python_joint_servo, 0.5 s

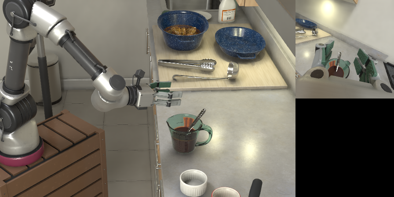R joints -15 11 118 105 56 49, 726 263 1156, 35 92 -18, 93 -36 1, 70. Camera 1688 -877 1967, -60 64 -49, 73 68 0
arm.servo_j([-0.256, 0.190, 2.058, 1.835, 0.976, 0.862])
arm.gripper.move(0.070)

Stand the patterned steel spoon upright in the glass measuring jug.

arm.servo_j([-0.253, 0.185, 2.059, 1.829, 0.977, 0.870])
arm.gripper.move(0.112)
